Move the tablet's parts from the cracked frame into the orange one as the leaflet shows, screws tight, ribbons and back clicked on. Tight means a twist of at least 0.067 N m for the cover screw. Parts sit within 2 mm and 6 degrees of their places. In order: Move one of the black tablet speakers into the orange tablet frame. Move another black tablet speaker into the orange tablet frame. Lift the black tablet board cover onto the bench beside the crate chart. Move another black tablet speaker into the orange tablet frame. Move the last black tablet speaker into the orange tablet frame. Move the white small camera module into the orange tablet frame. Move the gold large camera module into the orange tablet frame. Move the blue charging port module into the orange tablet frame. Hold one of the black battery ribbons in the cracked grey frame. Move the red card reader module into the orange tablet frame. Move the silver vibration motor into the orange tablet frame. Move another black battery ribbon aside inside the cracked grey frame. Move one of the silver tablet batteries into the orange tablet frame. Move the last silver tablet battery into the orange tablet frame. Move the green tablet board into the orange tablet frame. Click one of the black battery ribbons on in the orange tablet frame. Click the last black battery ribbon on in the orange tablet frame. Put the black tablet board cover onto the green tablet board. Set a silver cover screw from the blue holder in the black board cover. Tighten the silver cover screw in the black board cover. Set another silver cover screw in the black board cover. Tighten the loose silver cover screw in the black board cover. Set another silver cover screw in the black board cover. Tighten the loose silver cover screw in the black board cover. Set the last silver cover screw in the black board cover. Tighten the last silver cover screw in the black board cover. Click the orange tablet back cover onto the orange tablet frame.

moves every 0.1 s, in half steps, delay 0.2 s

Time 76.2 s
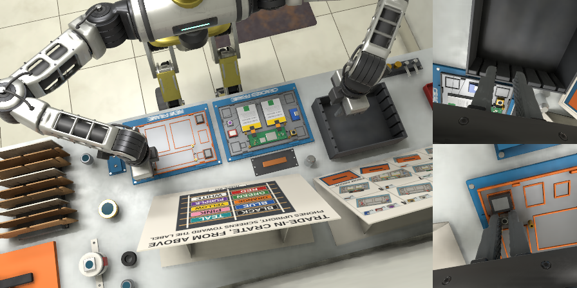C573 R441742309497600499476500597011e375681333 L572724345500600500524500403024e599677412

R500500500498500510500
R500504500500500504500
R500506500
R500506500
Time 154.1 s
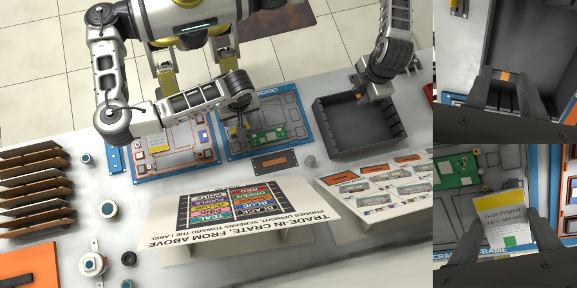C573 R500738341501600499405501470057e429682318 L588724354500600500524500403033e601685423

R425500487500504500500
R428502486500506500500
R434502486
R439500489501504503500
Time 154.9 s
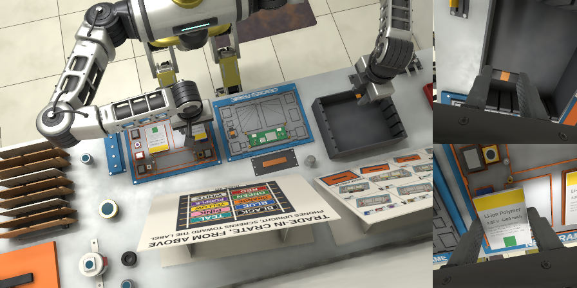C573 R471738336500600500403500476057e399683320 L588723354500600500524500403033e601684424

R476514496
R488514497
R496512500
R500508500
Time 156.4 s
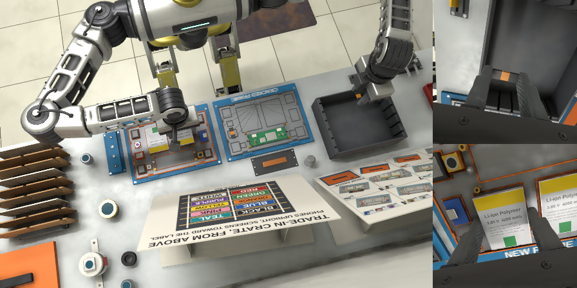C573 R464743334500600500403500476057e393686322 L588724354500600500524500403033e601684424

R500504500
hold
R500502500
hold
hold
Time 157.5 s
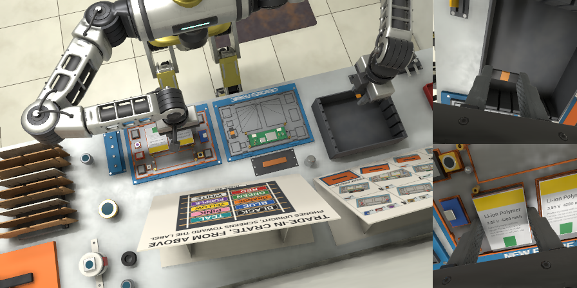C573 R464744335500600500403500476057e393687322 L588724354500600500524500403033e601684424

R500502500
R500502500
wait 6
R500504500500500500515
R500504500500500500507
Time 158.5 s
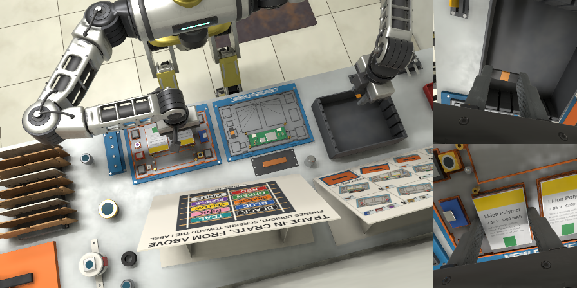C573 R464745335500600500403500476057e393687322 L588724354500600500524500403033e601684424

hold
hold
hold
hold
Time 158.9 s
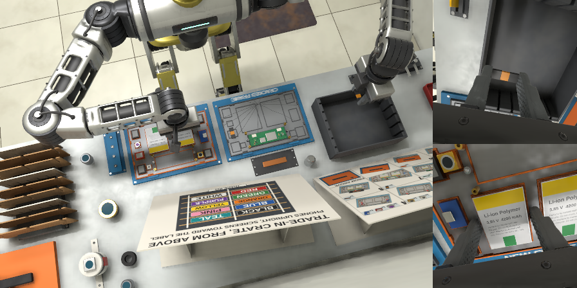C573 R464745335500600500403500476064e393687322 L588724354500600500524500403033e601684424

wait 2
R500492500
R500484500
R507474499
R515468500
R533472499500504500500
R547480499500510500500
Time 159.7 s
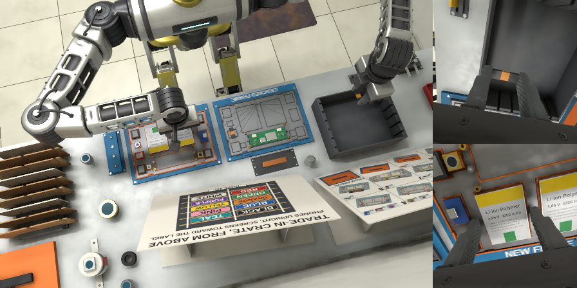C573 R465741335500600500403500476064e394685322 L588724354500600500524500403033e601684424

R547490497500522500500
R543496497500532500500
R541500496500534500500
R538502497500536500500e539490495
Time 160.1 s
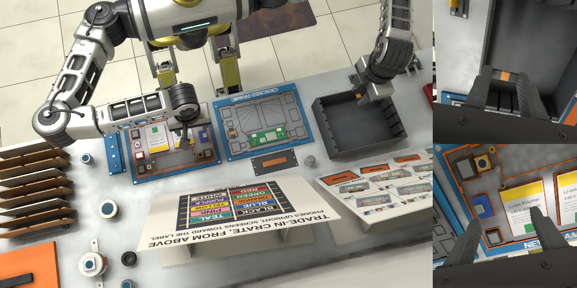C573 R474738334500600500401500488064e405683319 L588724354500600500524500403033e601684424

R538502497500536500500
R540500498500536500500
R539500500501536498500
R538502499499536497479
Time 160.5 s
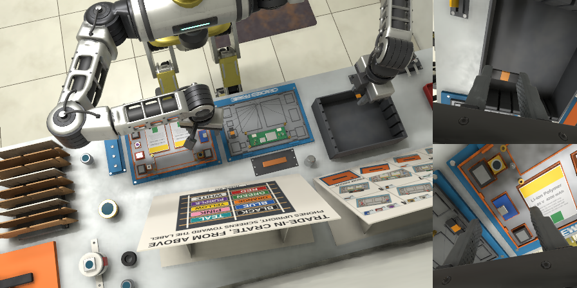C573 R483738334499600500401499514064e414681318 L588724354500600500524500403033e601684423

R538502499498534499500
R542500499500534500500
R542498499500536500500
R542498499500536500500
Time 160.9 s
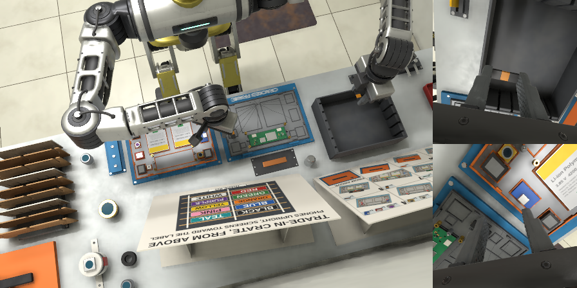C573 R492738333500600500410500543043e422681318 L588724354500600500524500403033e601684423

R543498497500534500500
R545498498500534500500
R542500499500536500500
R540500498498536499500
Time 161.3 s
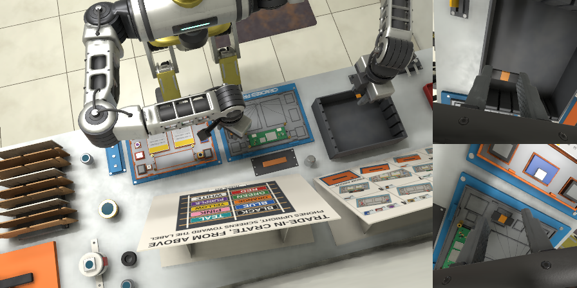C573 R500738333499600500422499563043e431680319 L588724354500600500524500403033e601684423

R540500498499536497500
R540498498499536497500
R540500498500534500500
R540500498500534500500
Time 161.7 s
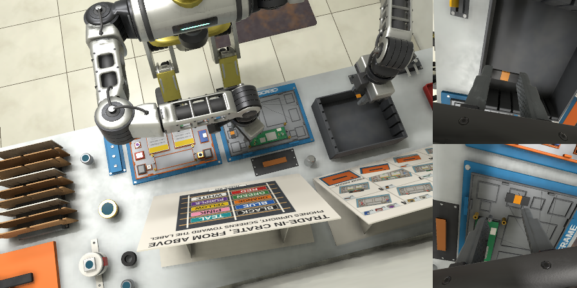C573 R509737333500600500442500581043e439680321 L588724354500600500524500403033e601684423

R540500498500536500500
R538500497500534500500
R538504499500526500500
R536508498498518499500
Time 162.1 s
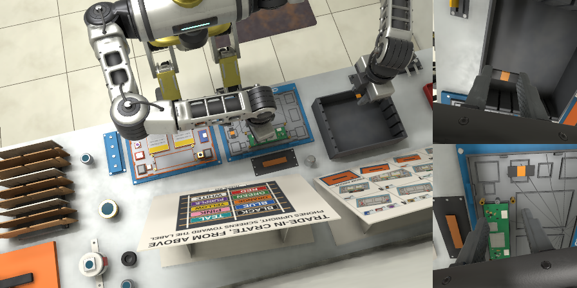C573 R518737332499600500465499594043e447680324 L588724354500600500524500403033e601684423

R531514499498510499500
R527518499
R521518498
R513514499
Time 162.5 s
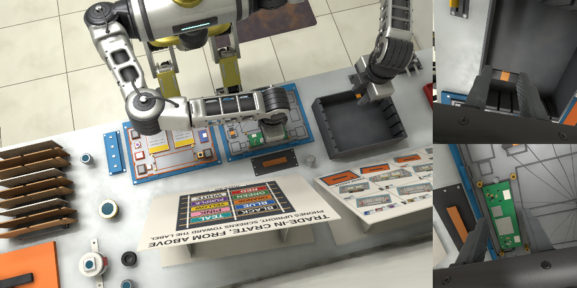C573 R525740332499600500477500597043e454682327 L588724354500600500524500403033e601684423

R506506501
hold
hold
R500502500
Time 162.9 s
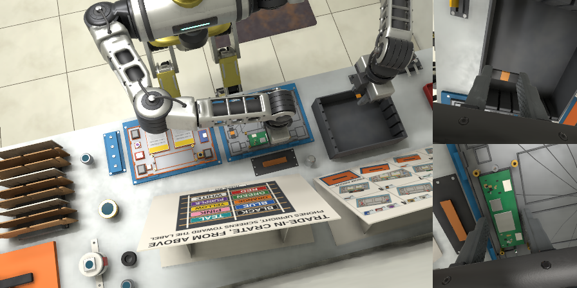C573 R527742332499600500476500597043e456683327 L588724354500600500524500403033e601684423

R500506500
R497508501
R497508501
R500508500
R500508500
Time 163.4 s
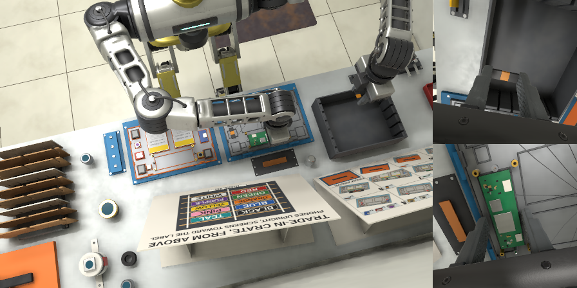C573 R527743332499600500476500597043e456683327 L588724354500600500524500403033e601684423

R500506500
R500504500
hold
hold
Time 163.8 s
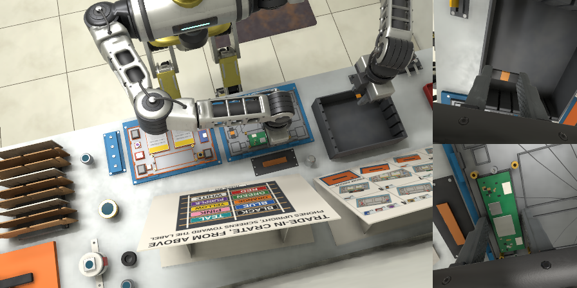C573 R527744332499600500476500597043e456684327 L588724354500600500524500403033e601684423

hold
R500500500501500498494
hold
R500500500500500500500
hold
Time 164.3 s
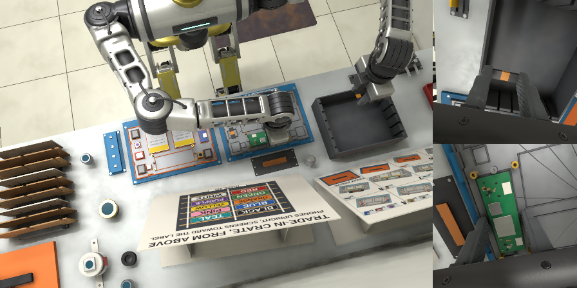C573 R527745332500600500476500597037e455684327 L588724354500600500524500403033e601684423

hold
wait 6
R498502499500500500494
hold
hold
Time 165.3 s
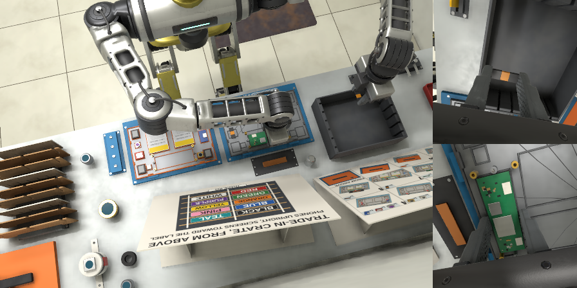C573 R527745332500600500476500597036e455684327 L588724354500600500524500403033e601684423

hold
R500500500
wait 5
R500498500
R500494500
R500486500
R500480500
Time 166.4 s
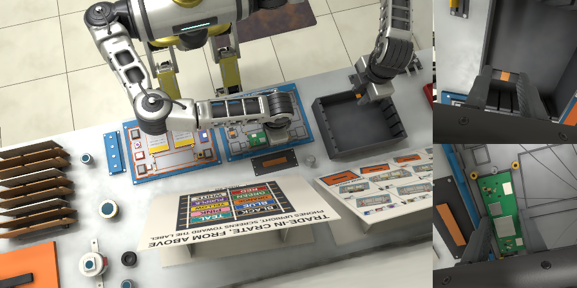C573 R527745332500600500476500597035e455684327 L588724354500600500524500403033e601684423

R500480500
R498480499
R486480496
R475480493
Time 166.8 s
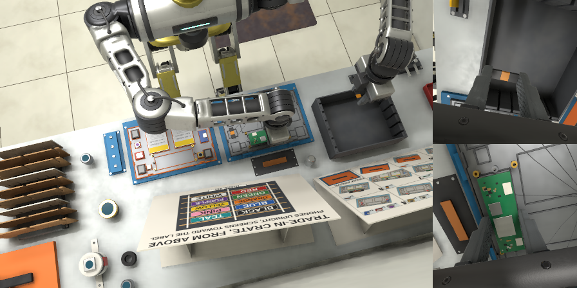C573 R527740332500600500476500597035e455682327 L588724354500600500524500403033e601684423

R465486491
R460490491
R455496489
R451498487
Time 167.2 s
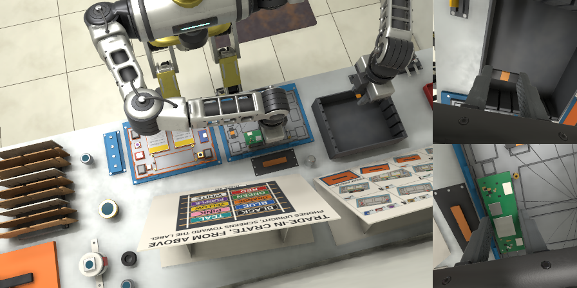C573 R521737330500600500476500597035e448680324 L588724354500600500524500403033e601684423

R445500486e447490485
R438500486
R433502483
R431500483
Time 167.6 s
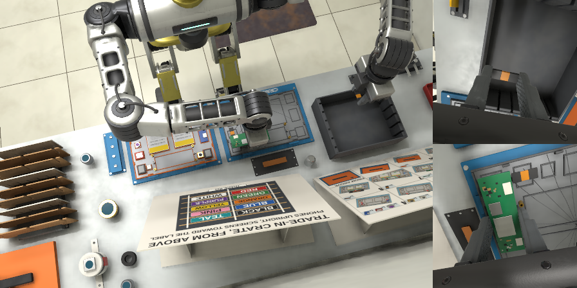C573 R510737328500600500476500597035e436678321 L588724354500600500524500403033e601685423

R428502484
R427500483
R426500480
R426500480
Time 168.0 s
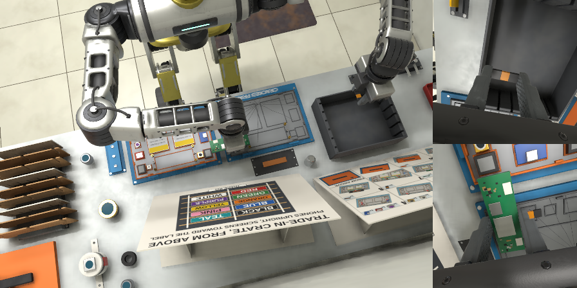C573 R495737324500600500476500597035e421678319 L588724354500600500524500403033e601685423

R429500482
R431500483
R435500484
R438498486
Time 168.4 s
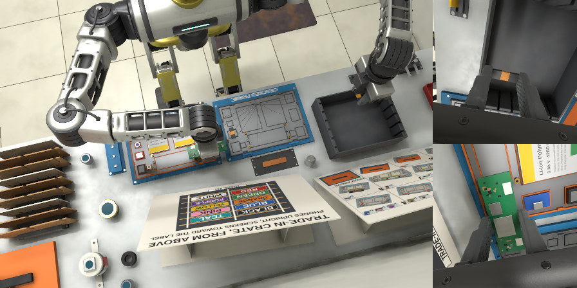C573 R479737320500600500476500597035e405679320 L588724354500600500524500403033e601685423

R447498487
R453500488e457498514
R458506490
R462510492
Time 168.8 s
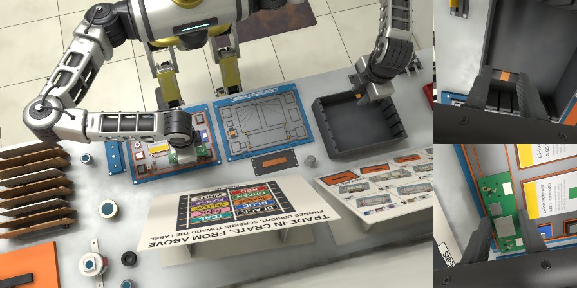C573 R467737317500600500476500597035e394680323 L588724354500600500524500403033e601684423

R470514493
R481514494
R493514497
R498512499
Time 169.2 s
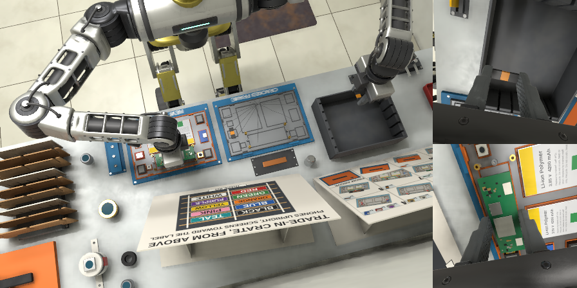C573 R459739315500600500476500597035e388682325 L588724354500600500524500403033e601684424

R502510501
R502506501
R500502500
hold
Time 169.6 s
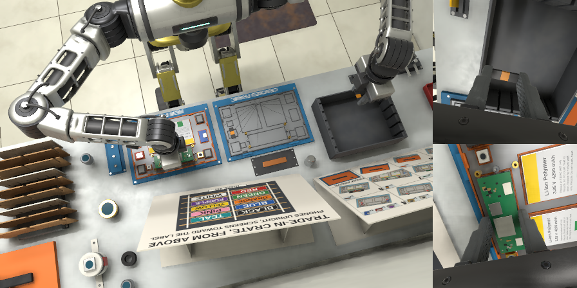C573 R459742315500600500476500597035e388683325 L588724354500600500524500403033e601684424

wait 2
R500502500
R500504500500498500500
R500506500
R500504500
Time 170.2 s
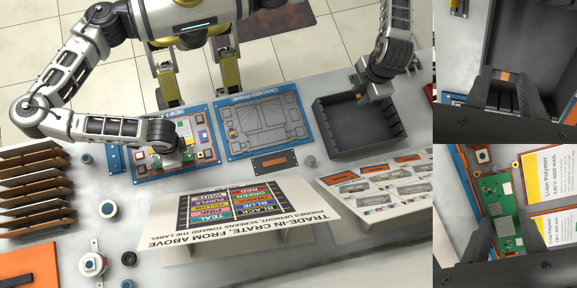C573 R459742315500600500476500597035e388683325 L588724354500600500524500403033e601684424

R500504500
R500506500
hold
R502502501
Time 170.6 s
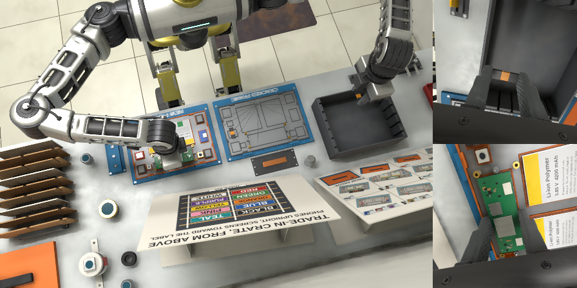C573 R459743315500600500475500597035e388683325 L588724354500600500524500403033e601684424

hold
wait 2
R500502500
hold
R500502500
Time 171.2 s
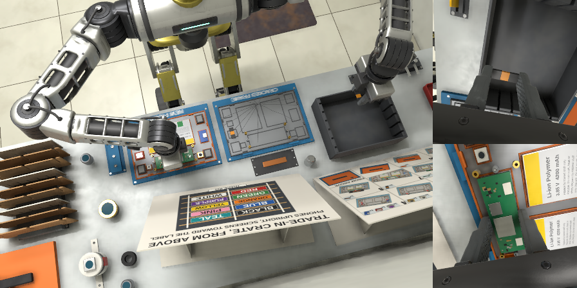C573 R459744315500600500475500597035e388684324 L588724354500600500524500403033e601684424

R500502500
R500504500
R499504502
R500504500
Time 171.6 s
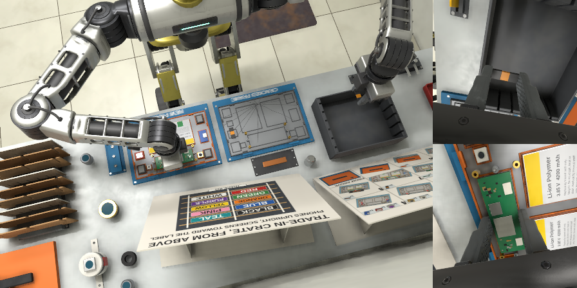C573 R459744315500600500475500597035e388684324 L588724354500600500524500403033e601684424

hold
hold
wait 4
R500502500500500500515
R500502500500500500504
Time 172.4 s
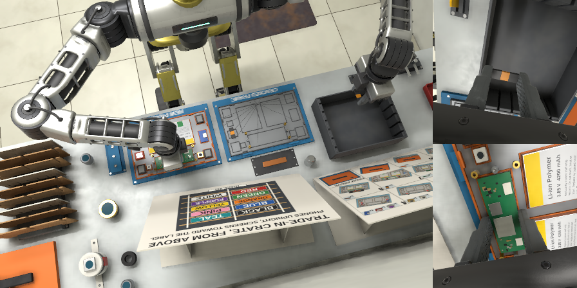C573 R459745315500600500475500597035e388684324 L588724354500600500524500403033e601684424

hold
hold
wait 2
R501496498
R502488501
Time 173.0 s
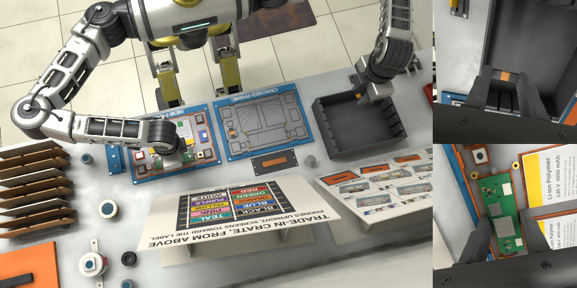C573 R459745315500600500475500597039e388684324 L588724354500600500524500403033e601684424

R505476502
R510468507
R527470512
R546476520
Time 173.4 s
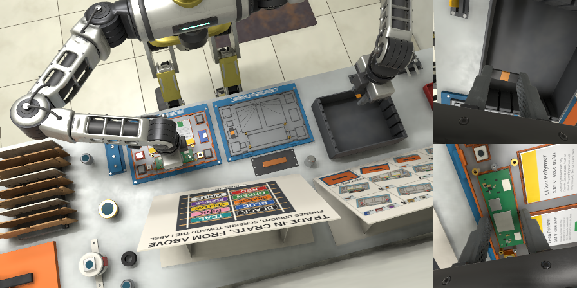C573 R461739316500600500475500597039e389682324 L588724354500600500524500403033e601684424

R564486528e563480482
R576496536500500500503
R586500542
R590498544
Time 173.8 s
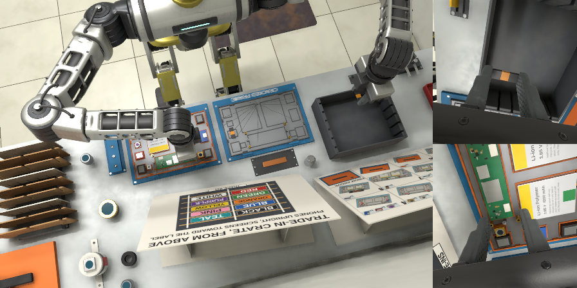C573 R473737322500600500475500597042e401679321 L588724354500600500524500403033e601684423

R589498541500502500500
R582498538
R565502531
R549506524
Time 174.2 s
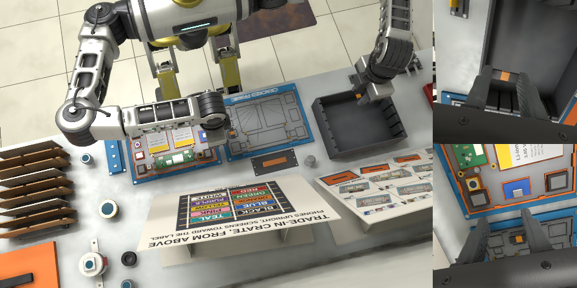C573 R492737331499600500476500597042e421677319 L588724354500600500524500403033e601684423

R535514515
R526520511
R515520506
R505516502
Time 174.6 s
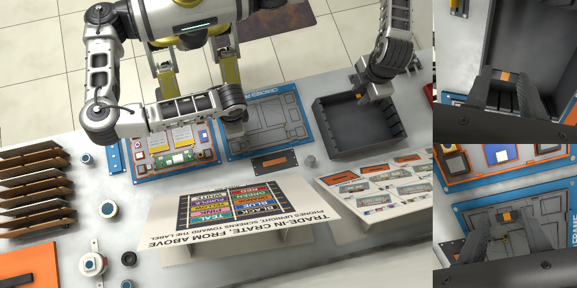C573 R500739335499600500476500597042e430679319 L588724354500600500524500403033e601684423

hold
hold
R500500500
hold
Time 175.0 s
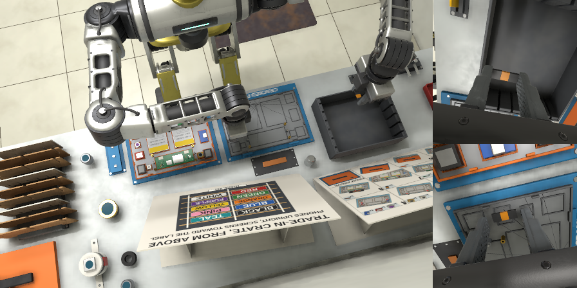C573 R501741335500600500476500597042e431680319 L588724354500600500524500403033e601684423

hold
R500502500
R500506500
R500510500
R502510501
R502510501
R501510498
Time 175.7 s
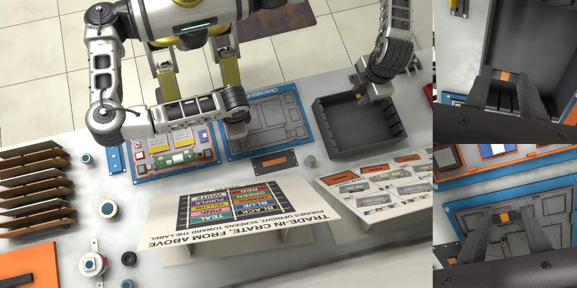C573 R501743335500600500476500597042e431681319 L588724354500600500524500403033e601684423

hold
R500504500
R500502500
hold
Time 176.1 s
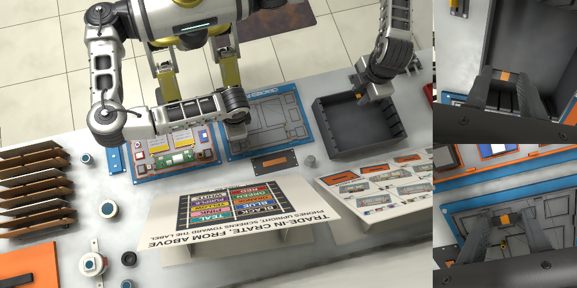C573 R501745335500600500476500597042e431682319 L588724354500600500524500403033e601684423

hold
R500500500500500500488
hold
hold
hold
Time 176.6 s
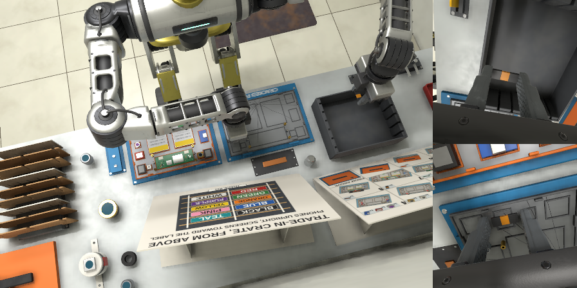C573 R501745335500600500476500597033e431682319 L588724354500600500524500403033e601684423

hold
R500500500500500500496
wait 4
R500496500
R500490500
R500484500
R498478499
R487474494
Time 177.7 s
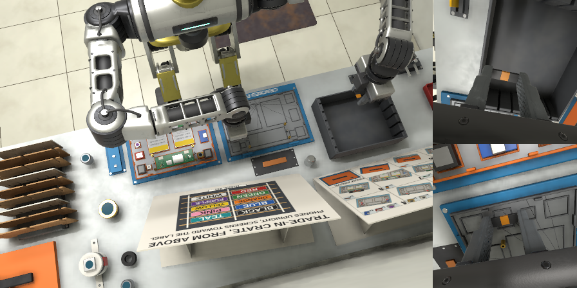C573 R501743335500600500476500597033e431681319 L588724354500600500524500403033e601684423

R471474492
R459480489
R452490485e448488499
R443498481
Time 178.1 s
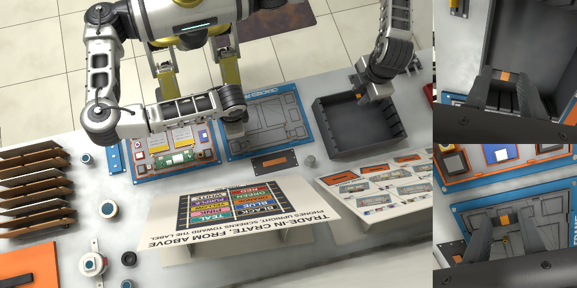C573 R497738334500600500476500597033e425678319 L588724354500600500524500403033e601684423

R433500479
R424502479
R419502480
R416502476
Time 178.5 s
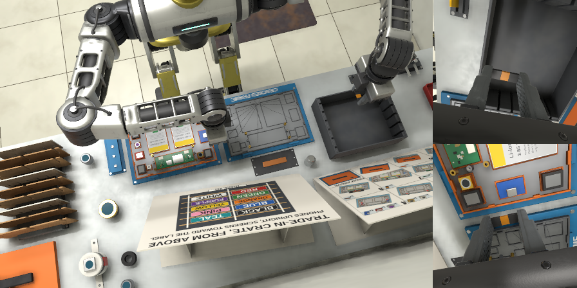C573 R484737329500600500476500597033e410678319 L588724354500600500524500403033e601685423

R417502474
R419502475
R425502478
R435502480
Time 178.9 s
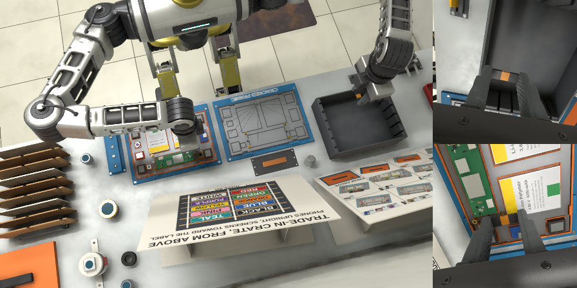C573 R464738324500600500476500597033e392680323 L588724354500600500524500403033e601685423

R445502482e447502527
R452506485
R459512489
R475514493
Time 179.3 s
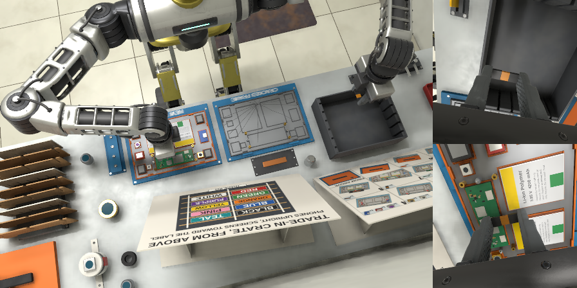C573 R451738320500600500476500597033e380681329 L588724354500600500524500403033e601684423

R491512496
R501508498
R503506499
hold
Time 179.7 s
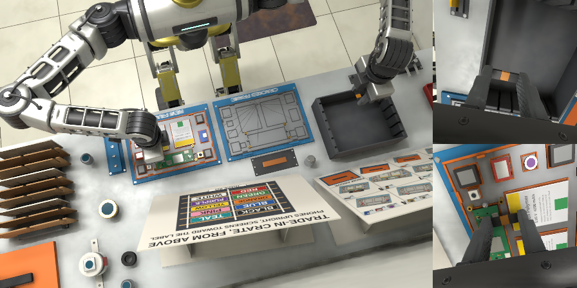C573 R448741319500600500476500597033e377683331 L588724354500600500524500403033e601684423

R500502500
hold
hold
hold
hold
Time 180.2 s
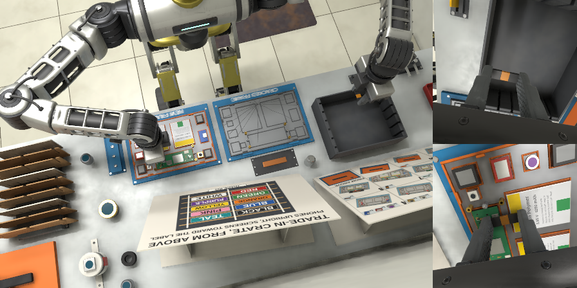C573 R448742319500600500476500597033e377683331 L588724354500600500524500403033e601684423

R499502502
R499504502
R500506500
R501506498
R501506498
R500506500
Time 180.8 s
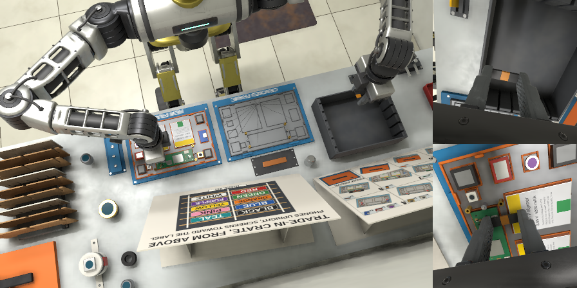C573 R448743319500600500476500597033e377684331 L588724354500600500524500403033e601684423

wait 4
R500502500
hold
hold
hold
R500502500
